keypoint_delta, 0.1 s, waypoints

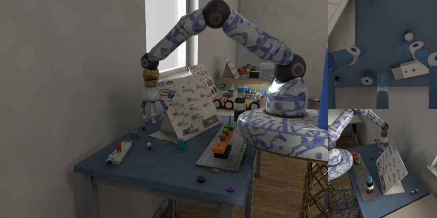R -46 327 1152, 5 100 5, -85 6 -53, 50, tips 0 -33 146, 29 16 146, -29 17 147. Base. Camera 445, 0 24 97, 100 2 0

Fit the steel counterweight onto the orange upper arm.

R434520536486501520502501485t500500500i500500500m500500500 B499500500
